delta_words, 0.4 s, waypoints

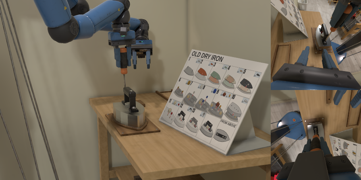R -53 277 1706, 3 100 1, 95 -4 31, 30. L 17 306 1839, -1 62 -78, -100 0 1, 44. Base. Camera 1296, -1 22 98, 100 3 0

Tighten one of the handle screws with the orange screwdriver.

R right 0 tipnear 1 ccw 47 close 30 L right 0 B500500500
